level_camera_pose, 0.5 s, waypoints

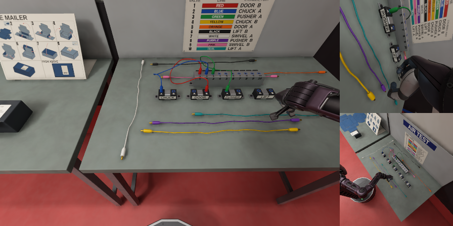R 431 446 391, 58 81 -2, -6 7 100, 15, tips 14 20 90, 14 59 91, 5 37 62, -8 33 56, -18 33 50. Base. Head 0 50. Camera 532, 0 77 64, 100 0 0
R608611348558581498494507600015t500500500i500500500m500500500r500500500l500500500 B500500500 E500500

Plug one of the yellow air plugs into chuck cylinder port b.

R616627340569572499501500600016i500501500 E501500
